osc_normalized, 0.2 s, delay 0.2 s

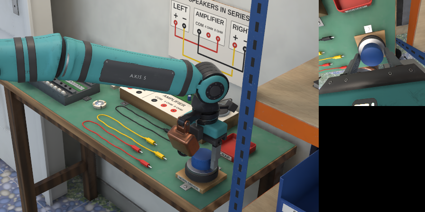R 673 -329 68, 0 0 -100, -1 -100 0, 69. Camera -231 -1012 875, 63 59 -50, 69 -72 2

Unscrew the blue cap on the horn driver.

[0.001, 0.001, -0.003, 0.000, 0.000, -0.012, 0.57]
